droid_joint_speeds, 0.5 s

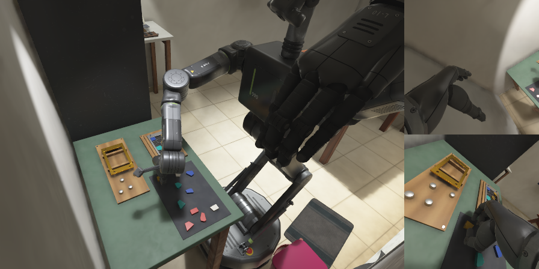R joints 83 -3 -109 61 -99 107 -17, 475 -49 11, -1 -4 -100, -13 -99 4, 11, tips 17 28 107, 18 65 108, 7 43 74, -10 41 66, -22 39 60. L joints -17 138 45 59 122 -87 6, 456 401 578, 0 0 -100, -100 0 0, 96, tips 15 12 123, 21 -106 124, 4 -106 125, -13 -107 122, -28 -104 102. Torso joints 339. Base. Camera 689 528 756, -43 -63 -65, -85 52 6

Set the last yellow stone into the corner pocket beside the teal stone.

[-0.10, 0.00, 0.11, -0.04, -0.15, 0.05, -0.03, 0.88, 0.000, 0.000, 0.000, 0.000, 0.000, 0.000, 0.000, 0.000, 0.000, 0.000, 0.000, 0.000, 0.000, 0.000, 0.000, 0.00, 0.00, 0.00, 0.01, 0.00, 0.00, 0.00, 0.00, 0.000, 0.000, 0.000, 0.000, 0.000, 0.000, 0.000, 0.000, 0.000, 0.000, 0.000, 0.000, 0.000, 0.000, 0.000, 0.002, 0.000, 0.000, 0.000]
